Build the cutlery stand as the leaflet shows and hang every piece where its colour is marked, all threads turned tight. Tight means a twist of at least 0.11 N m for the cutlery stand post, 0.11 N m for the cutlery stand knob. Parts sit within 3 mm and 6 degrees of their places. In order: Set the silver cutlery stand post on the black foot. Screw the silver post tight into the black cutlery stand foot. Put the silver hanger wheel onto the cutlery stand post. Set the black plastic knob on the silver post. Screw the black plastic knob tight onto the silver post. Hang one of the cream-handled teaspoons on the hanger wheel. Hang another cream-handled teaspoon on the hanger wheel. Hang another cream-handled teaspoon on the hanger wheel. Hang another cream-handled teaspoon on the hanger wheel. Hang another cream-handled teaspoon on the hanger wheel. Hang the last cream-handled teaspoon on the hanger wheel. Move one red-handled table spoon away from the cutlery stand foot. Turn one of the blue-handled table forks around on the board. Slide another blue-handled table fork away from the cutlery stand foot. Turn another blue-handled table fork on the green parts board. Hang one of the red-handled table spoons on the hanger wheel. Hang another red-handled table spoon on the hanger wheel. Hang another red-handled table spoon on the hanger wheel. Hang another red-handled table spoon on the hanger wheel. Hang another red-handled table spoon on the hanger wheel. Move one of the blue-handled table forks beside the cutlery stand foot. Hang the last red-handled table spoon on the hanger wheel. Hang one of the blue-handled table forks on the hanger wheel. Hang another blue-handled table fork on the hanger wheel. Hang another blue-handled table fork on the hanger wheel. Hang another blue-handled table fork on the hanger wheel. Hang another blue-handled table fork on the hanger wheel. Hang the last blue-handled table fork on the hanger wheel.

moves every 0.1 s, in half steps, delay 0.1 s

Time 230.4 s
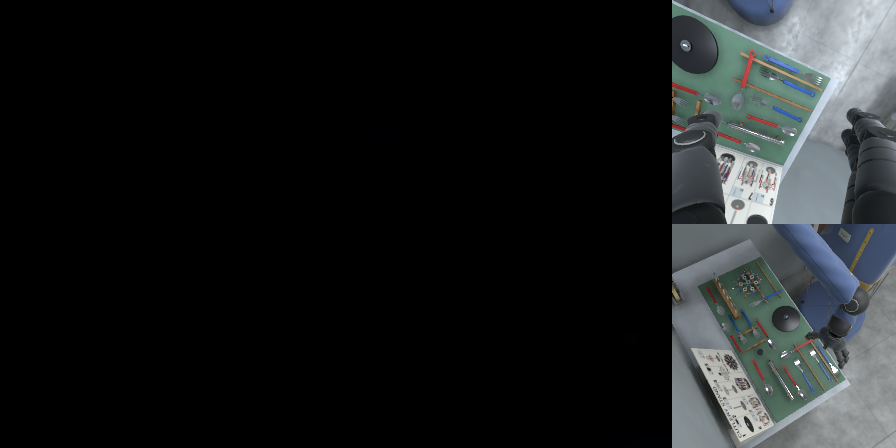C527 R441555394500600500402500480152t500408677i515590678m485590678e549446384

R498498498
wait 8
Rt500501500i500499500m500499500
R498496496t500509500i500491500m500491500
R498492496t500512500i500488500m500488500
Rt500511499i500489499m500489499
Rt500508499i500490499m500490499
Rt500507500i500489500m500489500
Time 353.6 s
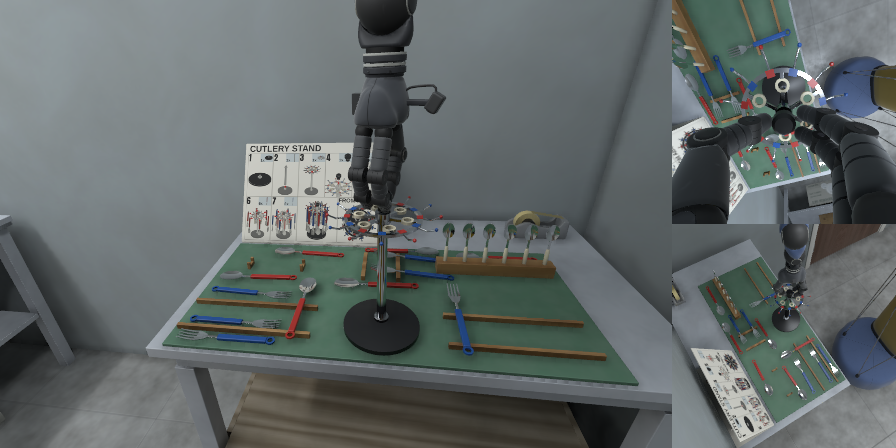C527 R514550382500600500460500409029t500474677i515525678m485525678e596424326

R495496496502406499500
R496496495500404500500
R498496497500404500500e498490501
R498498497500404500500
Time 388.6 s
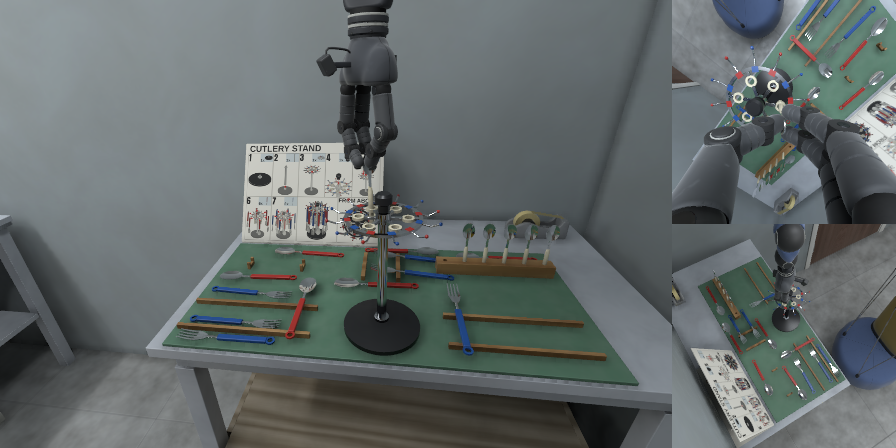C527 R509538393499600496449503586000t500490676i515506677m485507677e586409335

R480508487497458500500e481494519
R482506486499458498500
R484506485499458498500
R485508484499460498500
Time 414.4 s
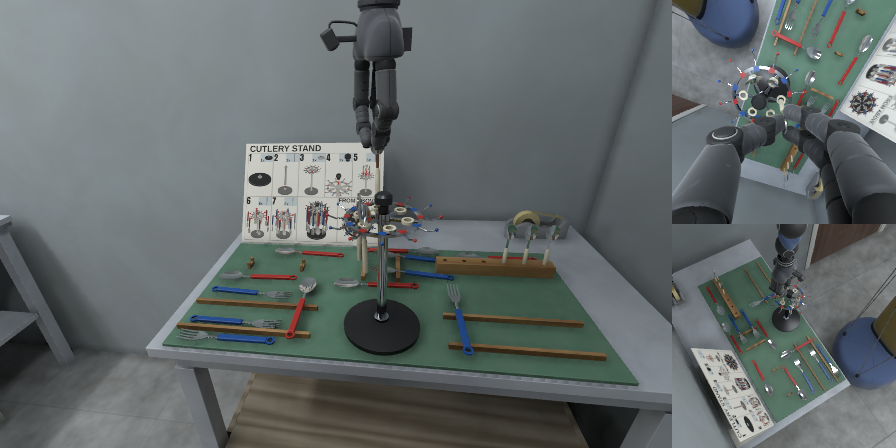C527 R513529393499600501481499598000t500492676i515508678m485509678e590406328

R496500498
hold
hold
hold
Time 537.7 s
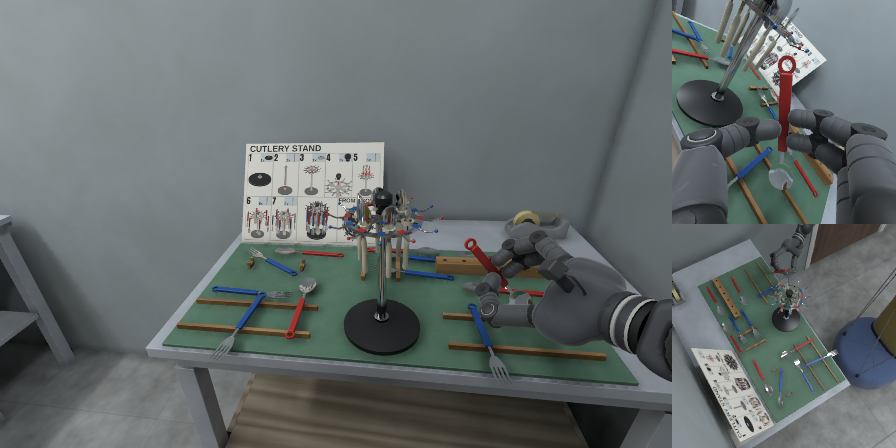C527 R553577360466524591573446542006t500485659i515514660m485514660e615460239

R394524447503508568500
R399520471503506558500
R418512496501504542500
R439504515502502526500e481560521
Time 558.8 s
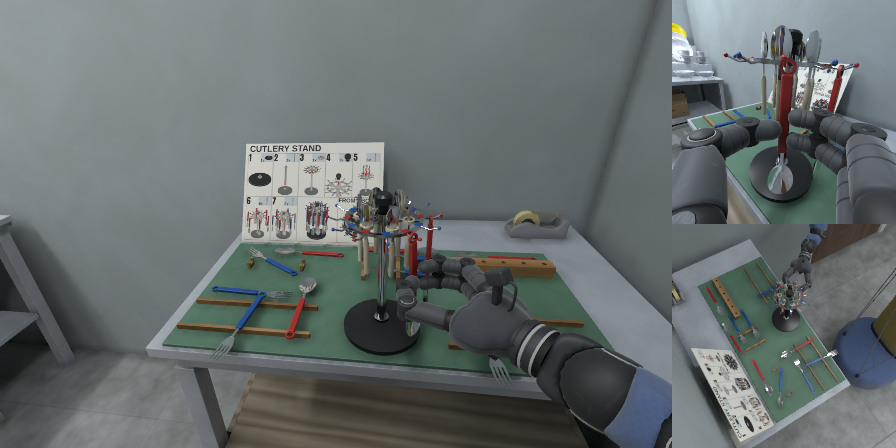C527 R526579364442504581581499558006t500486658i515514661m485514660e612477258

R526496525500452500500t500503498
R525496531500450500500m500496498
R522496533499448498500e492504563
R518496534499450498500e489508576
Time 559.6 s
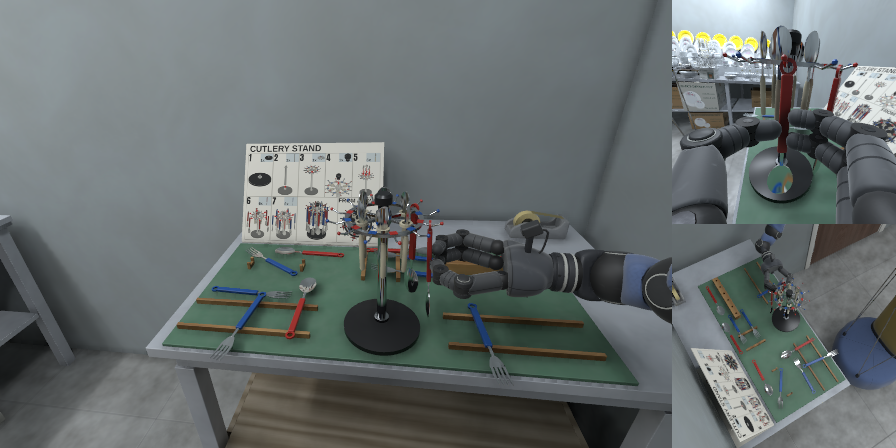C527 R535579376403504525525499597006t500485658i515514661m485514660e610476280

R500494520502472499500e480514560
R498494514502480499500e485510546
R497496510499488498500
R496500498499500498500
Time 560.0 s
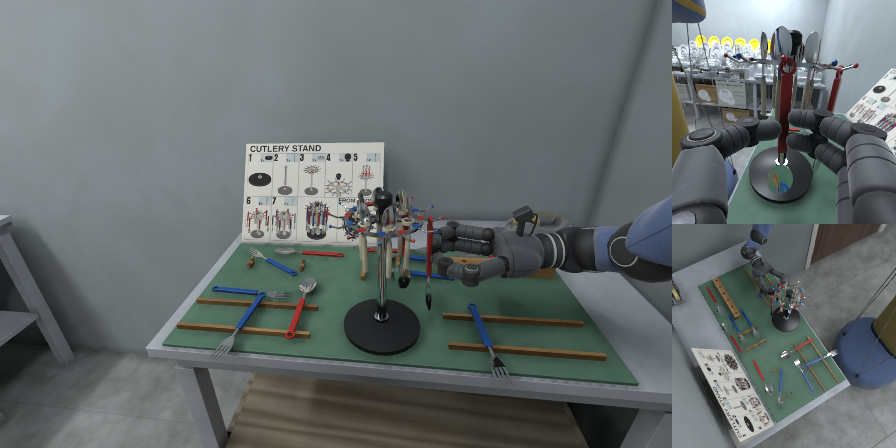C527 R536578380400504505505499600006t500485658i515514661m485514660e606478292

R497500490500510500500
R497498490
hold
hold
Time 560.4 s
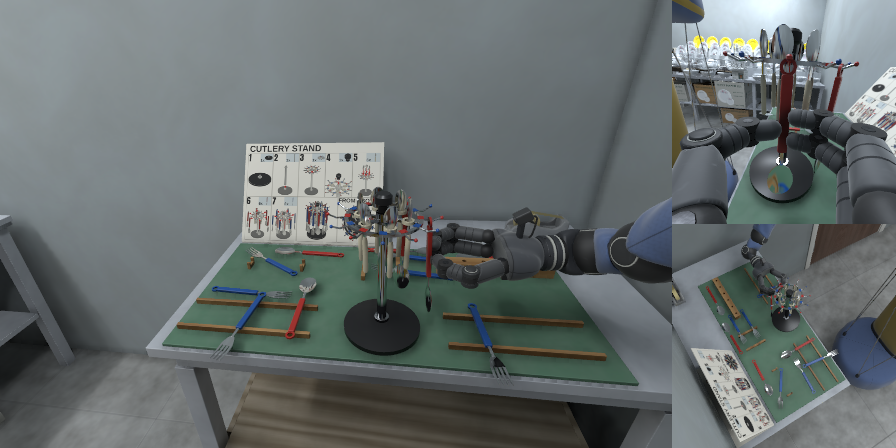C527 R535579379400504507507499600006t500485658i515514661m485514660e607479289

hold
hold
R498498497501502502500
R499500496501504504500t500502499m500497499
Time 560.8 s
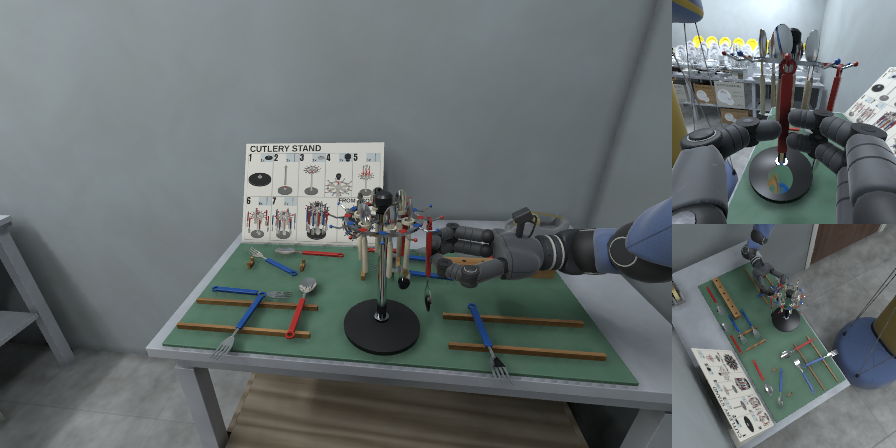C527 R535579380400504507507499600006t500485658i515514661m485514660e607479290

R501500494501504504500t500501500i500499500m500499500
Rt500499500i500501500m500501500
Rt500498500i500503500m500503500
Rt500496500i500504500m500504500
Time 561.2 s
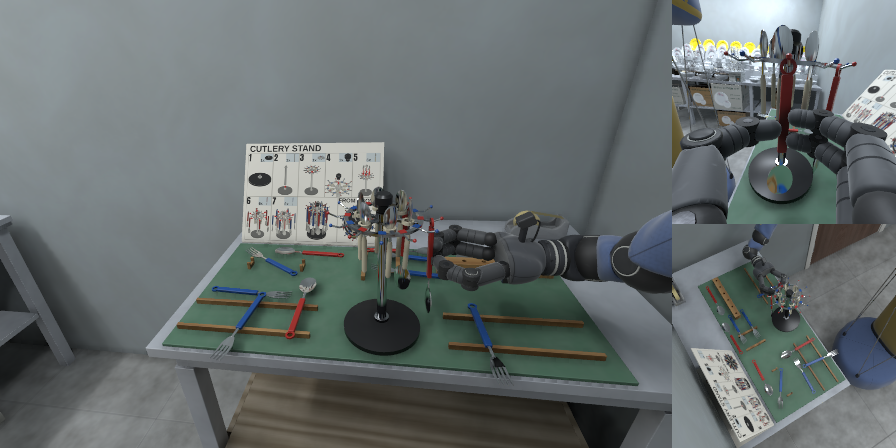C527 R536580379400501510510499600006t500485658i515514661m485514661e606482287

Rt500497500m500503500
hold
Ri500500499
hold
hold
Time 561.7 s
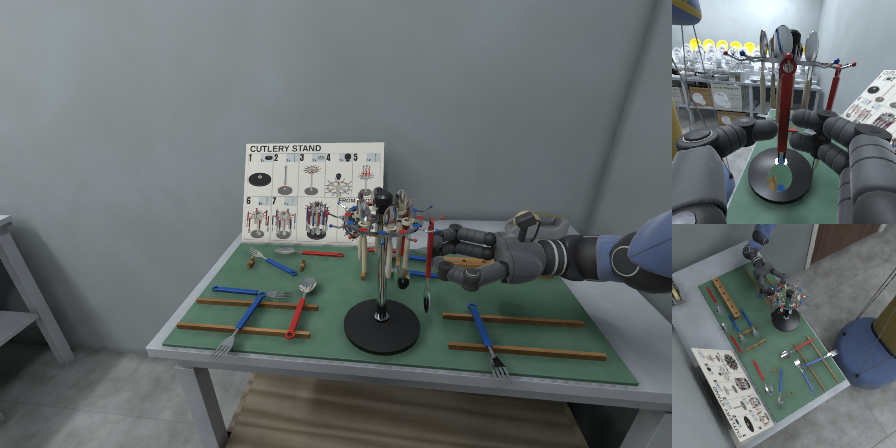C527 R536580379400501510510499600013t500482658i515517660m485517661e606482287

hold
R509496498
R522496499
R538500501505500496500
R551502512513498490500
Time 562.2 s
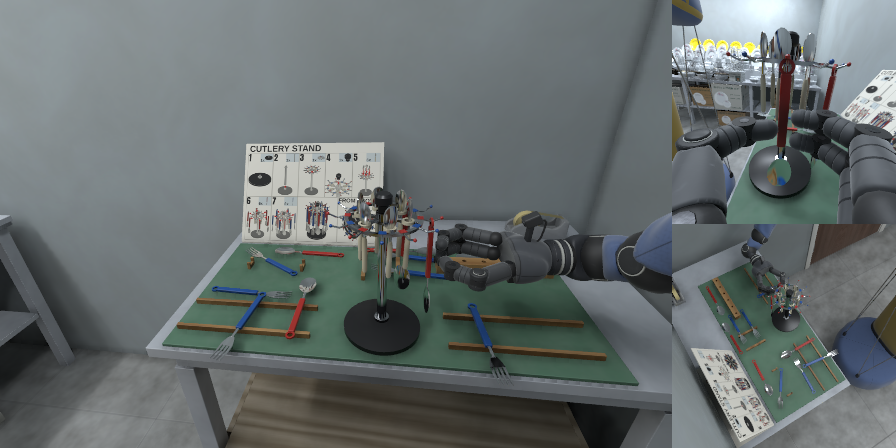C527 R539580379400501510510499600013t500482658i515517660m485517661e606482286

R555506531527496483500
R550512550539496476500
R535516561546492471500
R523514565546490468500
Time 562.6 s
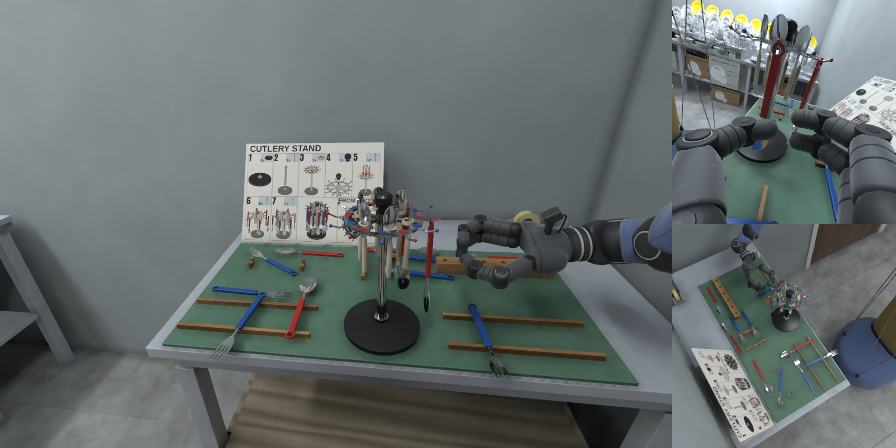C527 R551583387401513509506475597013t500482658i515517660m485517661e605479293

R512514570548488467500
R504516579553486464500e460468604
R494518586556480461500e452462613
R485516594557474460500e451452606
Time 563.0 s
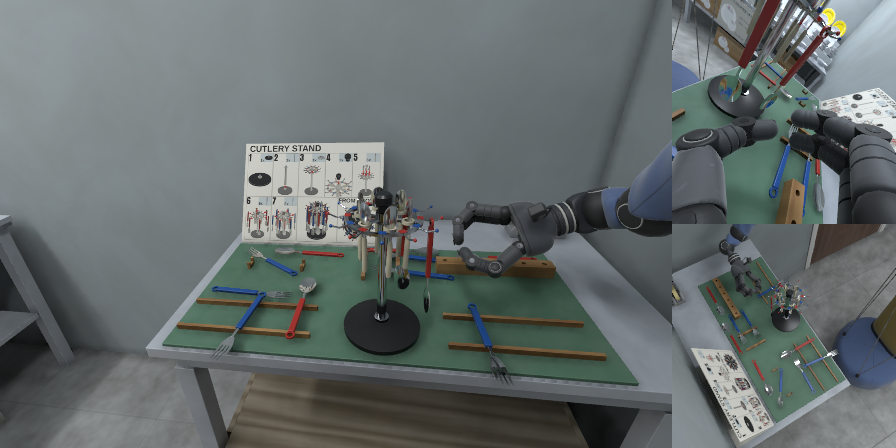C527 R554588404406534508486442580013t500482658i515517660m485517661e600471313

R474516589555472460500e452452593
R467514577547472463500e457456577
R462512570543470463500e462458563
R454514569544466462500e456464565
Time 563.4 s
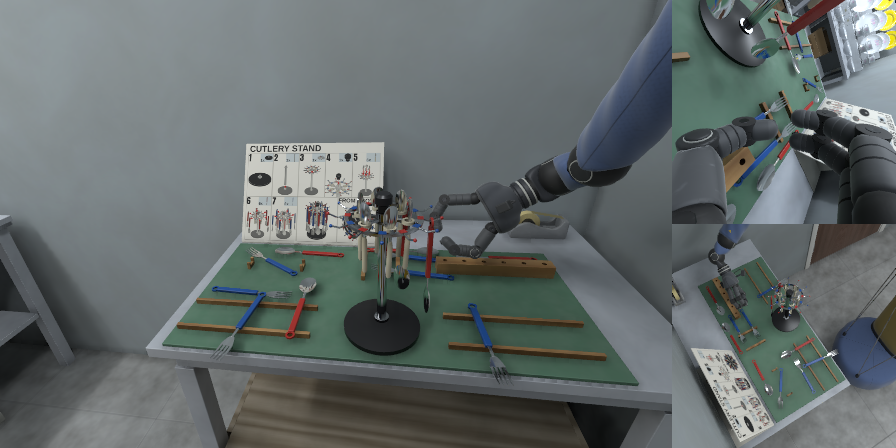C527 R549593422416554507455424547013t500482658i515517660m485517661e591459332

R444514572546460461500e445466573
R432516570545456459500e437468576
R423514567543452458500e432466576
R415514560539448459500e424474576
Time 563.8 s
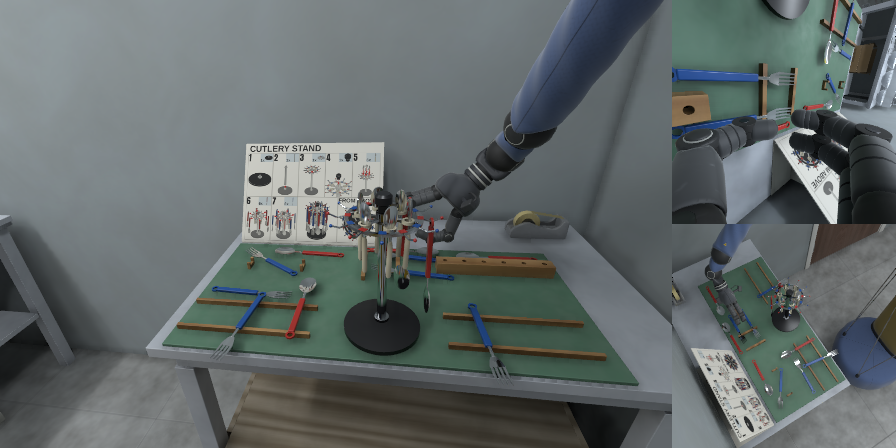C527 R538598438432573506427432503013t500482658i515517660m485517661e580451346

R411514551535446459500e422482570
R406514545532444459500e420490567
R403514537529442461500e417500566
R398512531524438462500e411504561
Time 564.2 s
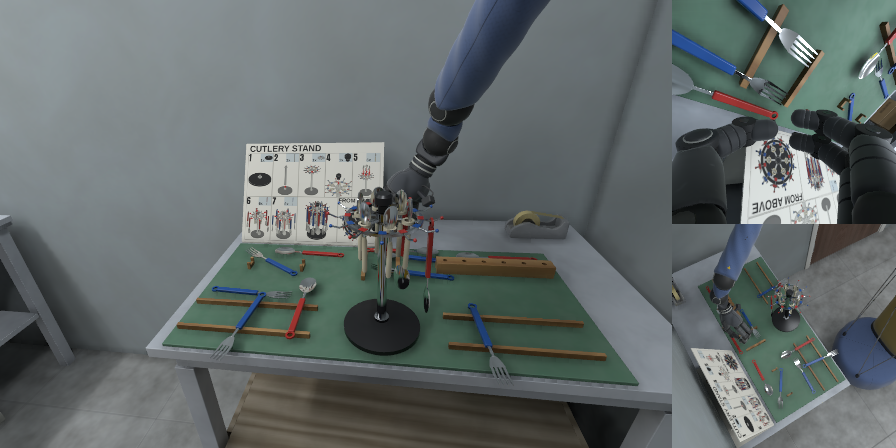C527 R519602450454589503420460456013t500482658i515517660m485517661e565445361

R397514522521438462500e412516560
R392514515517436463500e407526556
R393514507511436462500e399534555
R398518501507440465500e398546551
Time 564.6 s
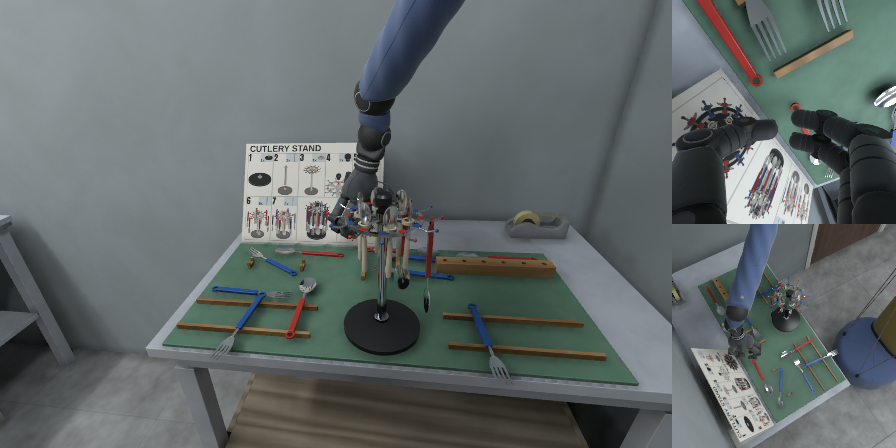C527 R498606455478598501444489418013t500482658i515517660m485517661e548446373

R409526498505446469500e402556543
R429536495503458478500e421560528
R452538496501474484500e439562518
R475536493500486493500e463556507
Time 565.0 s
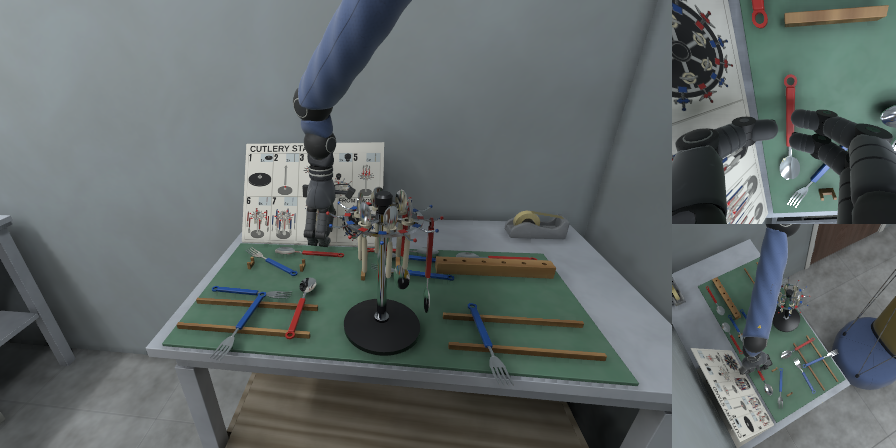C527 R482612455498600500476500403013t500482658i515517660m485517661e530455381

R489528496500496497500e483542498
R499514498e492532499
hold
hold
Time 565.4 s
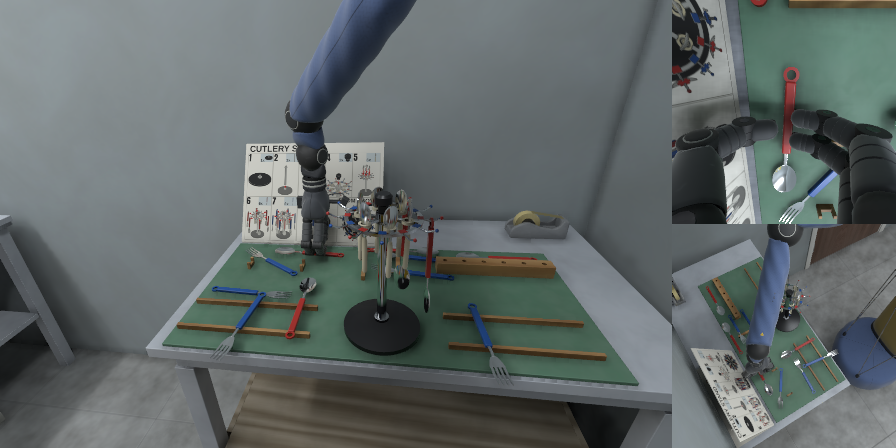C527 R481618455500600500480500402013t500482658i515517660m485517661e526463382

R497496500500500500500
hold
hold
hold
R499498496
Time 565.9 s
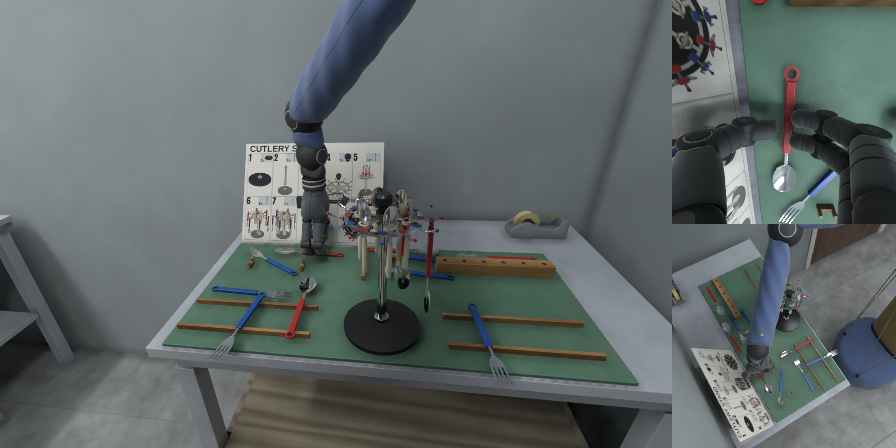C527 R480618455500600500480500402013t500482658i515517660m485517661e526463382

R498500494
R497500492500498500500
R496502491
R496504491
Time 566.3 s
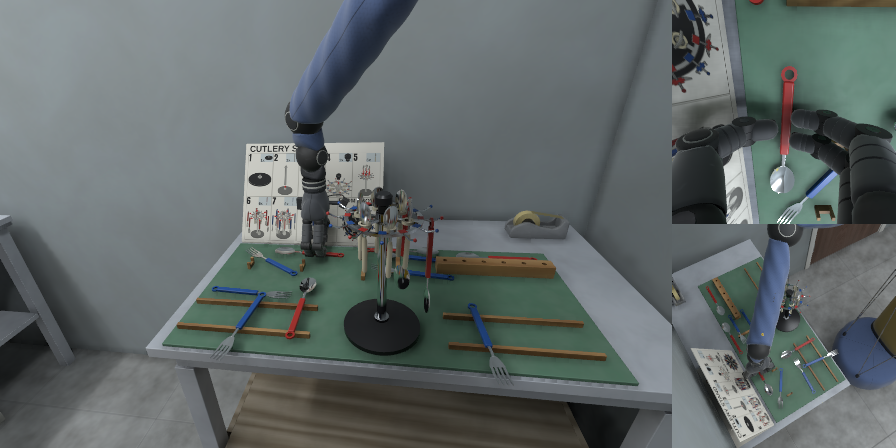C527 R480618454500600500480500402013t500482658i515517660m485517661e526464381

R497506492
R498506497
R499506498
R499508498
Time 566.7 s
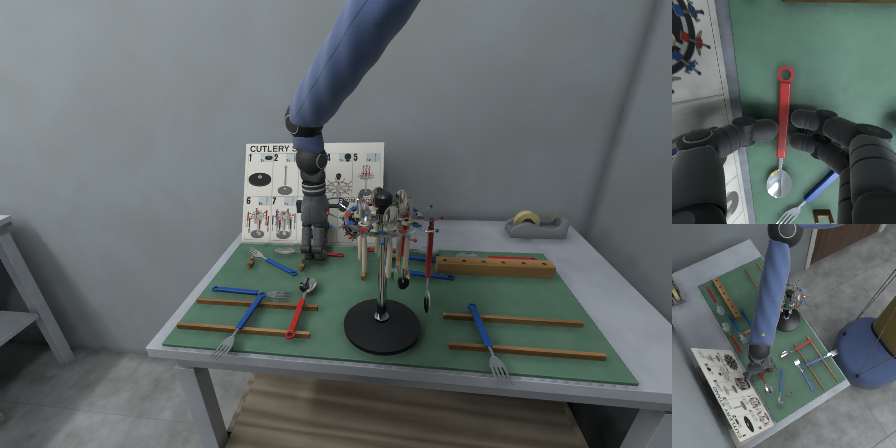C527 R480620453500600500480500402013t500482658i515517660m485517661e526465381

R499508498
R498508497
R499496498
Rt500500501
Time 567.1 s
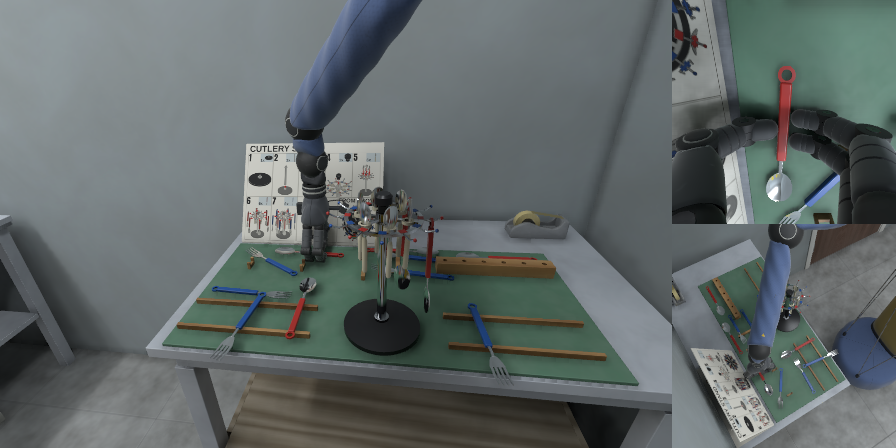C527 R480621453500600500480500402013t500481658i515517660m485517660e526466381

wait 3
Rm500499500
hold
R498496497
Rt500505500i500496501m500495500
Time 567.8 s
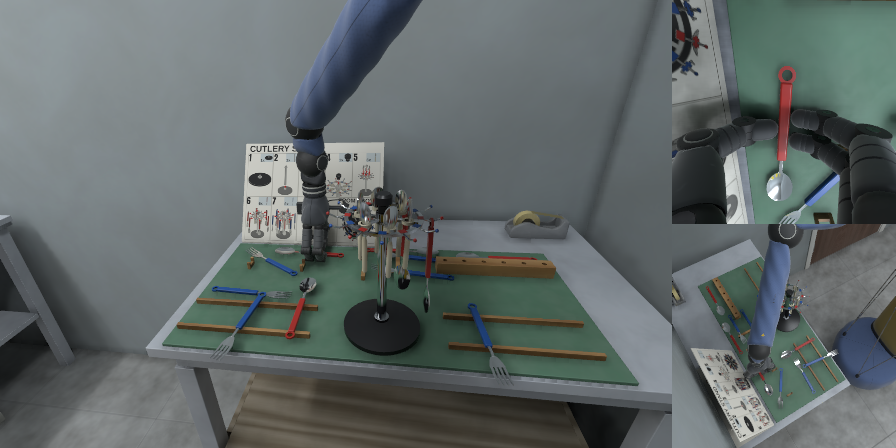C527 R480621453500600500480500402013t500482659i515517660m485517660e526466381

R499496498m500495500
Rt500505500i500495500m500495500
R499496498t500501499i500499499m500499499
Rt500502497i500498498m500497498
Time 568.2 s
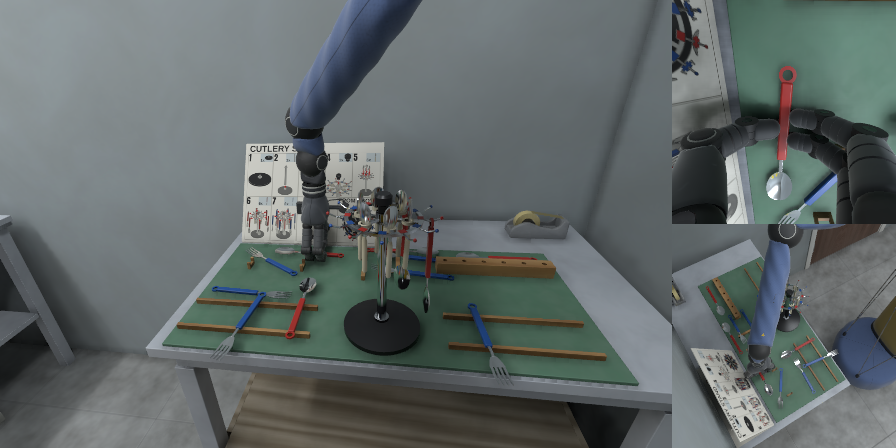C527 R480621453500600500480500402008t500484660i515515661m485515661e526466381

Rt500505496i500496497m500496497
hold
Ri500496498m500495497
Rm500495498
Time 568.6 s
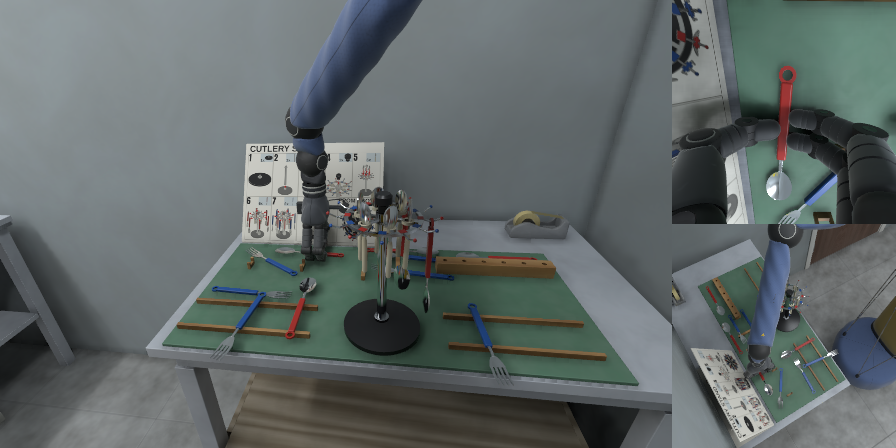C527 R480621453500600500480500402007t500484658i515514660m485514660e526466381

Rt500504498m500496498
R498496497t500502499i500498499m500497499
R498492497
R497482500
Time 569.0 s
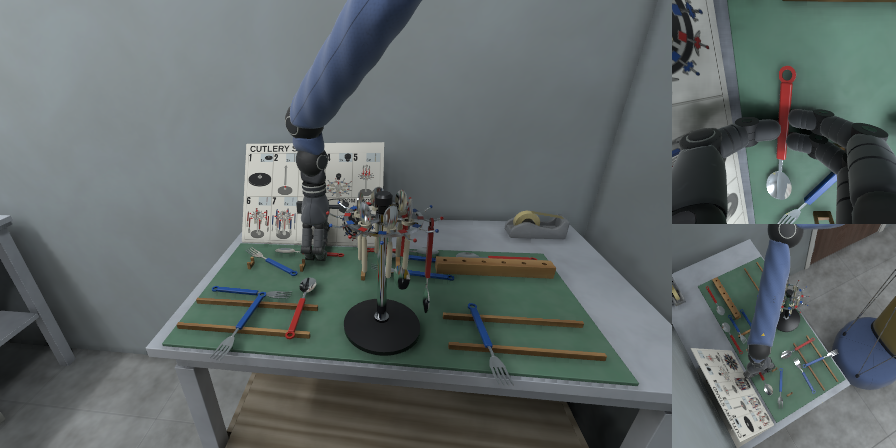C527 R480621453500600500480500402007t500485658i515514660m485514660e526465381

R497468500
R499460498t500504498i500497499m500496498
R499456498
R497462500t500505498i500496499
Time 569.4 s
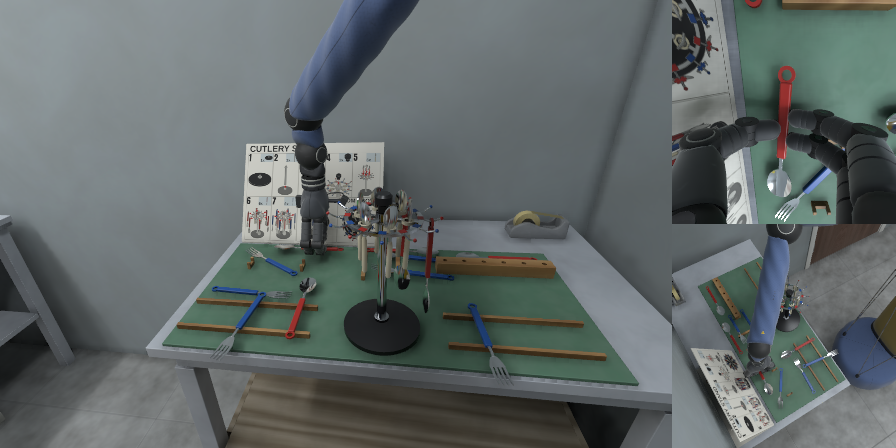C527 R480615453500600500480500402006t500485658i515514659m485514660e529462381

R497474500m500495498
R499486498
Rt500506497i500496498
hold
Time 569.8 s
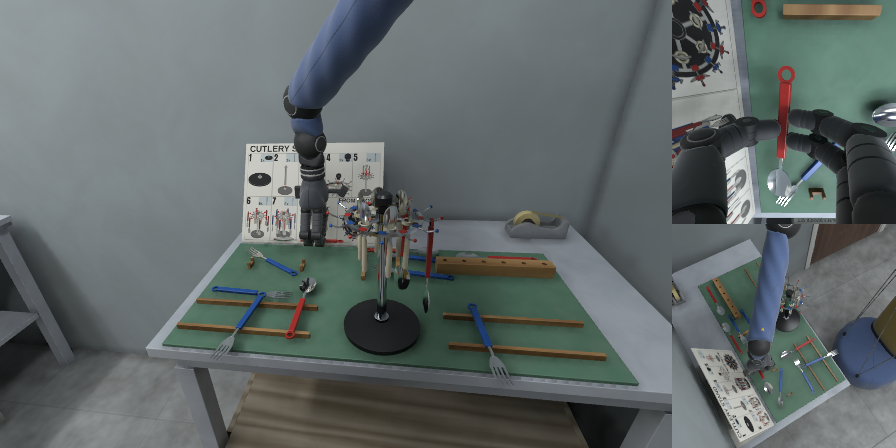C527 R480610453500600500480500402006t500484659i515513660m485513660e530458381

hold
hold
R510492497505508504500
R527486500512518506500e552494476
R552478499518532511500e584490462
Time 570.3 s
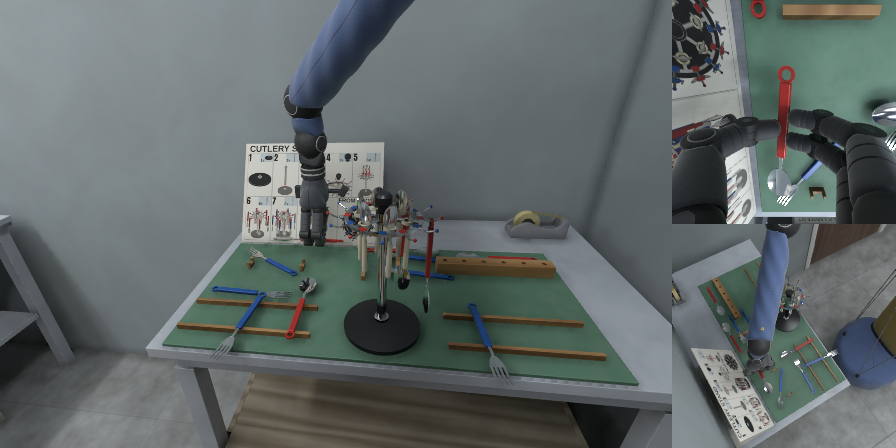C527 R481610453499600501478501402006t500485659i515513660m485513660e532458380

R564472500523542518500e613494441
R574470500525546521500
R576466501527548523500
R579468499526550525500
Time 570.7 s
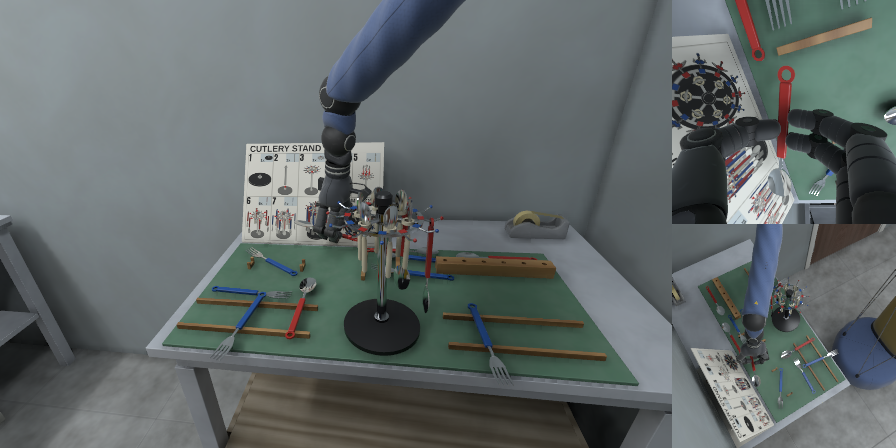C527 R494605454491598518451512413006t500485659i515513660m485513660e555455368

R580470493525550531500
R584468490523550535500e612528385
R589468482521550539500e604528378
R587468476521550542500e595530373
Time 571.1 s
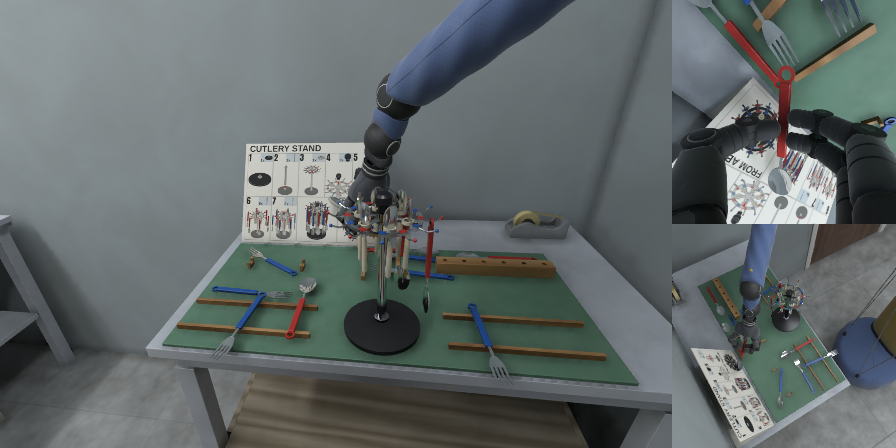C527 R511598453482590540421511440006t500485659i515513660m485513660e580459346

R591472465519552546500
R595468460520554550500
R596468451519552556500
R595468440515548561500e558524360
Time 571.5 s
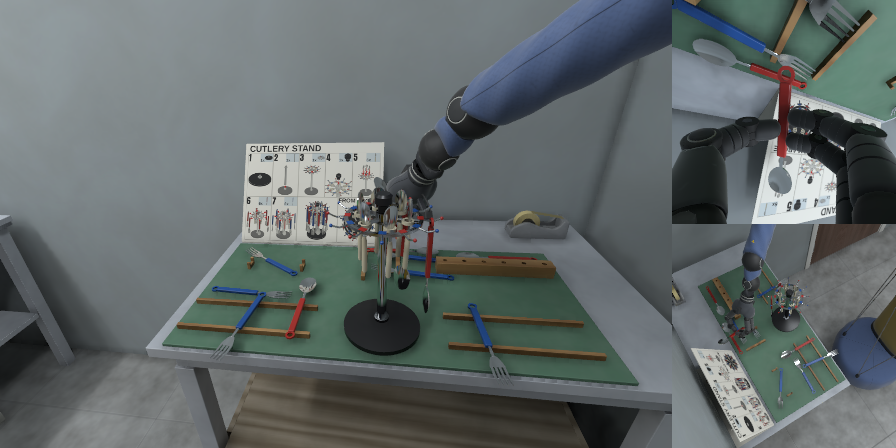C527 R531592448475577559404487475006t500485659i515513660m485513660e599465317

R590470431512546563500e547516368
R583470424512544566500e537514375
R575474417510540567500e528512387
R571474408507538570500e523506393
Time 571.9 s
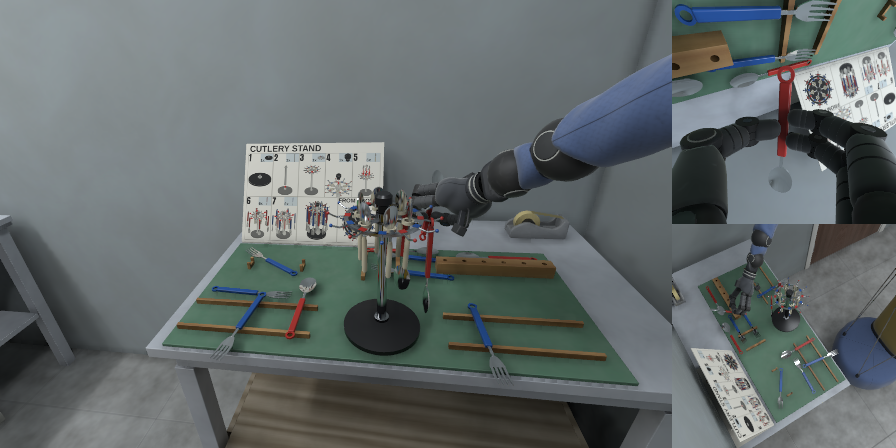C527 R550585434468558575416446506006t500485659i515513660m485513660e610468288

R559476399504534572500e518502400
R550476393502530573500e513498413
R538480387499528573500e508496424
R525482382496526575500e506496431
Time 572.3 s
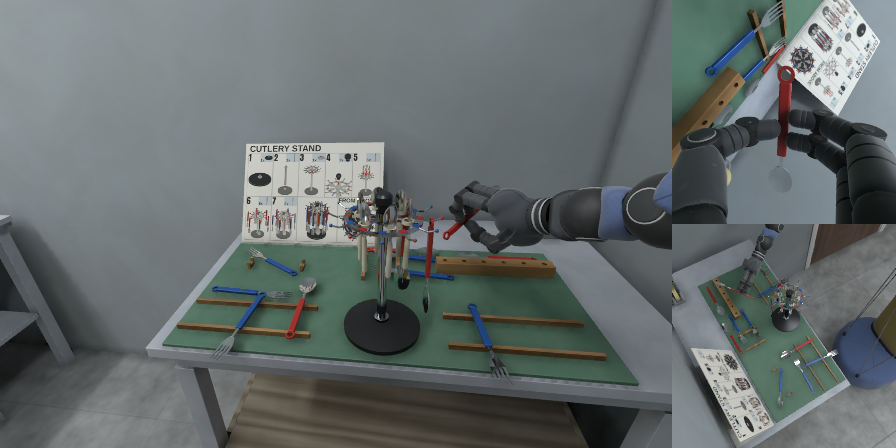C527 R563579413464539585458412523006t500485659i515513660m485513660e614467266

R510484378494522576500e503498443
R497486378494518576500
R481490377492516576500
R466494381490514577500
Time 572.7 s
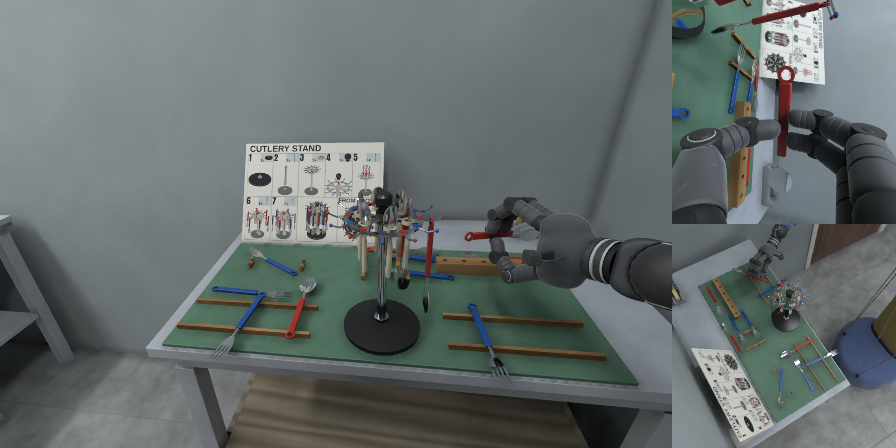C527 R567576388462523590515406530006t500485659i515513660m485513660e615464251

R448498386487512577500
R435502392484510576500
R420506405484508576500e492540503
R405512419484506576500
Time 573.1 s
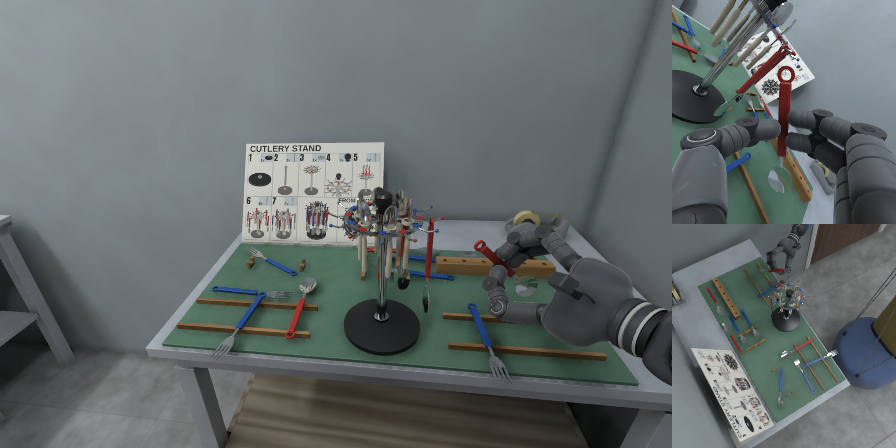C527 R557575364462512592566434536006t500485659i515513660m485513660e615465245

R398516439482504573500
R399520458482504566500
R411514484485502551500
R430506507491500534500
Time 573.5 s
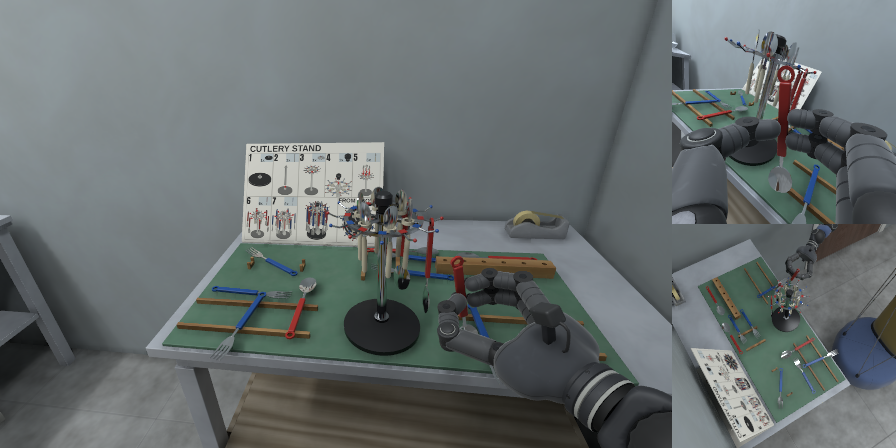C527 R537578351462504592591482538006t500485659i515513660m485513660e612477247

R453498520494500519500
R474494522e496512518
R488492514
R495496506
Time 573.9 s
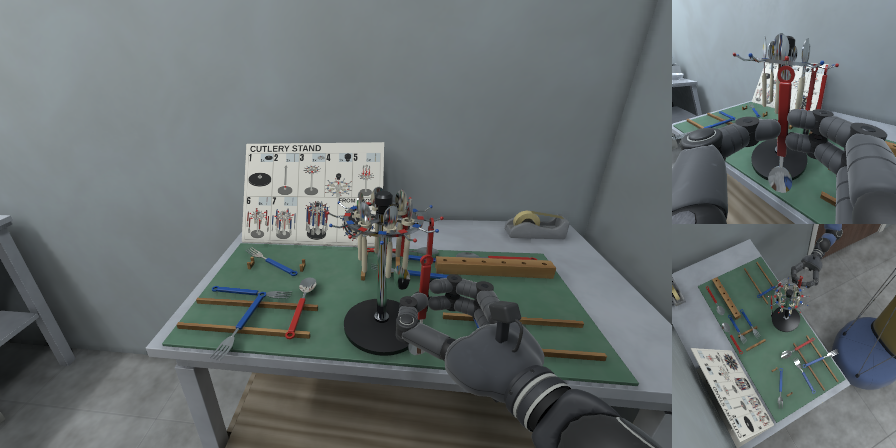C527 R527579354462502593593500538006t500485659i515513660m485513660e610484251

hold
hold
hold
R497488502497496500500
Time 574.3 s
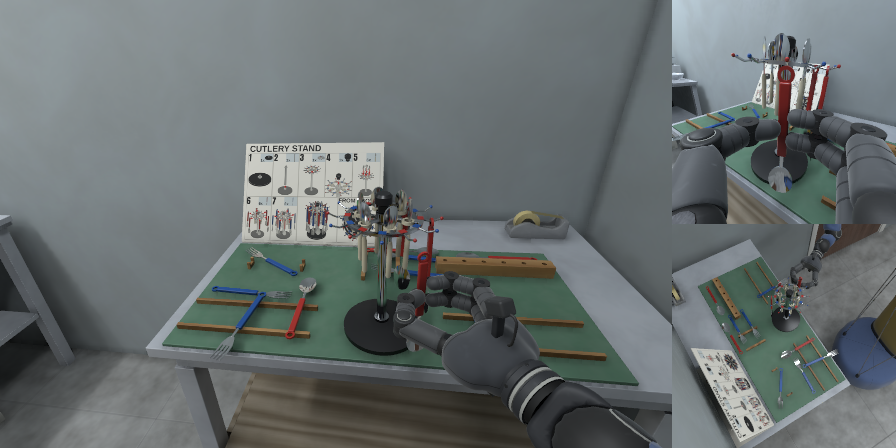C527 R526579355462502592592500538006t500485659i515513660m485513660e610484251

R493480508494494499500
R492478513494494499500
R492480516494494499500
R490486517
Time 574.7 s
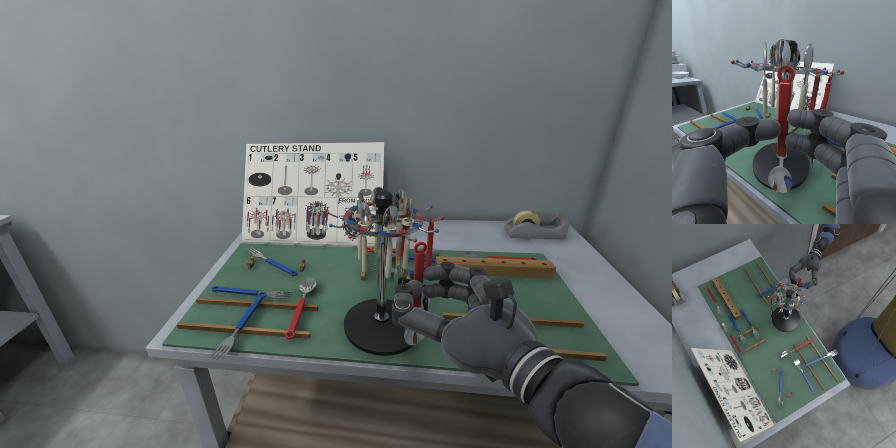C527 R525575357459505591591501541006t500485659i515513660m485513660e612479251

R490494517499498498500
R490500517
R490502517
R490502513
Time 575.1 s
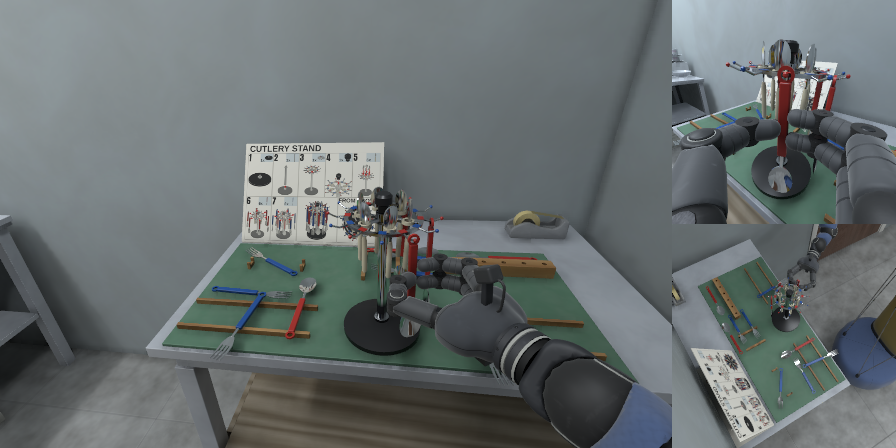C527 R524575361457507590590501543006t500485659i515513660m485513660e612478252

R492502509
hold
hold
R499498498
hold
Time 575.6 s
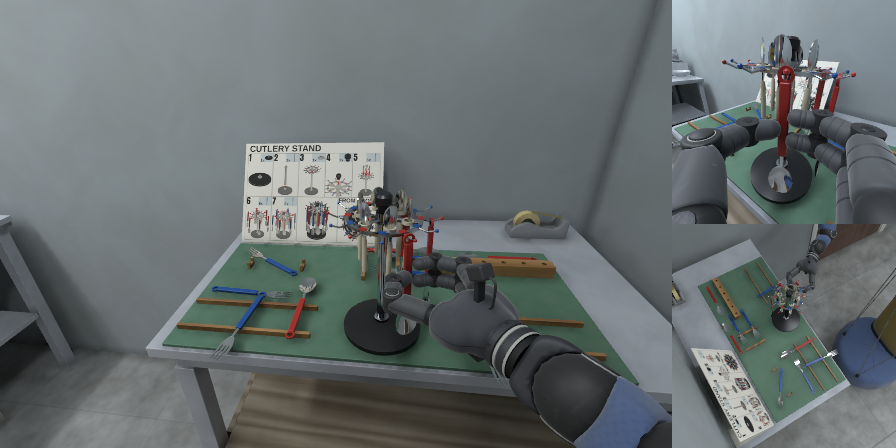C527 R523576363457507590590501543006t500485659i515513660m485513660e612480253

hold
hold
R502498499500492500500i500497499m500496498
R506500501501482502500t500505496i500498499
R511498504501476502500t500505497m500497499
